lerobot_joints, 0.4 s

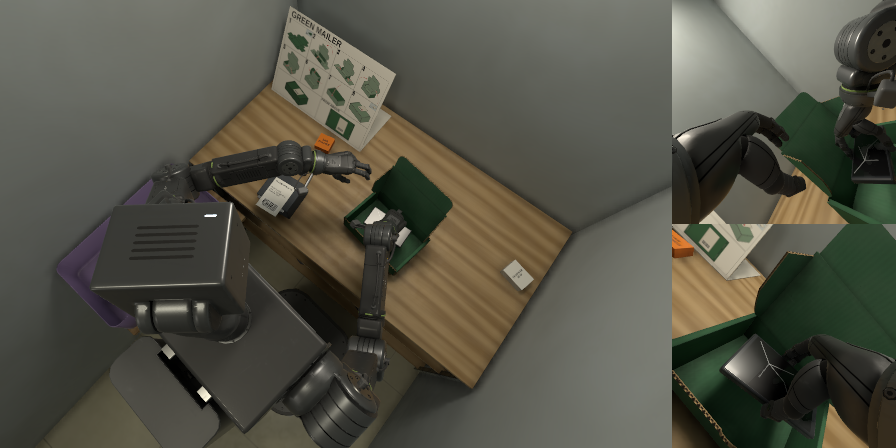R joints 15 3 -37 91 -7 -69 31, 499 -8 123, 0 0 -100, 99 15 0, 60, tips 13 5 105, 19 78 107, 5 77 105, -8 36 47, -18 35 42. L joints 10 45 -28 114 60 -29 -17, 499 128 266, 38 -38 -84, -60 59 -54, 50, tips 12 -8 105, 20 -70 105, 5 -71 106, -8 -33 56, -18 -33 50. Torso joints 885. Base. Camera 131 -141 1223, 23 22 -95, 70 -72 1
{"right_j1.pos": 14.5, "right_j2.pos": 3.2, "right_j3.pos": -36.9, "right_j4.pos": 91.3, "right_j5.pos": -6.9, "right_j6.pos": -68.6, "right_j7.pos": 31.1, "right_grip.pos": 75, "right_thumb_x.pos": 12.6, "right_thumb_y.pos": 4.9, "right_thumb_z.pos": 104.9, "right_index_x.pos": 19.3, "right_index_y.pos": 78.5, "right_index_z.pos": 107.0, "right_middle_x.pos": 4.9, "right_middle_y.pos": 77.5, "right_middle_z.pos": 105.1, "right_ring_x.pos": -8.2, "right_ring_y.pos": 35.8, "right_ring_z.pos": 46.6, "right_little_x.pos": -18.4, "right_little_y.pos": 35.2, "right_little_z.pos": 42.3, "left_j1.pos": 9.9, "left_j2.pos": 44.8, "left_j3.pos": -27.7, "left_j4.pos": 114.4, "left_j5.pos": 60.0, "left_j6.pos": -29.0, "left_j7.pos": -16.7, "left_grip.pos": 62, "left_thumb_x.pos": 12.3, "left_thumb_y.pos": -8.1, "left_thumb_z.pos": 104.7, "left_index_x.pos": 19.9, "left_index_y.pos": -70.4, "left_index_z.pos": 104.9, "left_middle_x.pos": 5.0, "left_middle_y.pos": -70.9, "left_middle_z.pos": 105.6, "left_ring_x.pos": -8.3, "left_ring_y.pos": -33.5, "left_ring_z.pos": 55.7, "left_little_x.pos": -18.3, "left_little_y.pos": -33.2, "left_little_z.pos": 50.2, "t1.pos": 885.0, "forward.pos": 0.0, "left.pos": 0.0, "turn_left.pos": 0.0}

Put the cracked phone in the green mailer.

{"right_j1.pos": 15.6, "right_j2.pos": 4.9, "right_j3.pos": -40.2, "right_j4.pos": 86.8, "right_j5.pos": -6.5, "right_j6.pos": -64.3, "right_j7.pos": 35.1, "right_grip.pos": 56, "right_thumb_x.pos": 14.2, "right_thumb_y.pos": 36.5, "right_thumb_z.pos": 98.9, "right_index_x.pos": 18.4, "right_index_y.pos": 67.8, "right_index_z.pos": 108.0, "right_middle_x.pos": 4.6, "right_middle_y.pos": 56.5, "right_middle_z.pos": 102.0, "right_ring_x.pos": -8.3, "right_ring_y.pos": 35.5, "right_ring_z.pos": 46.9, "right_little_x.pos": -18.1, "right_little_y.pos": 35.2, "right_little_z.pos": 42.3, "left_j1.pos": 9.9, "left_j2.pos": 44.8, "left_j3.pos": -27.7, "left_j4.pos": 114.4, "left_j5.pos": 60.0, "left_j6.pos": -29.0, "left_j7.pos": -16.7, "left_grip.pos": 62, "left_thumb_x.pos": 12.2, "left_thumb_y.pos": -8.2, "left_thumb_z.pos": 104.7, "left_index_x.pos": 19.9, "left_index_y.pos": -70.5, "left_index_z.pos": 104.9, "left_middle_x.pos": 5.0, "left_middle_y.pos": -70.8, "left_middle_z.pos": 105.6, "left_ring_x.pos": -8.4, "left_ring_y.pos": -34.1, "left_ring_z.pos": 55.4, "left_little_x.pos": -18.2, "left_little_y.pos": -33.2, "left_little_z.pos": 50.2, "t1.pos": 885.1, "forward.pos": 0.0, "left.pos": -0.1, "turn_left.pos": 0.0}
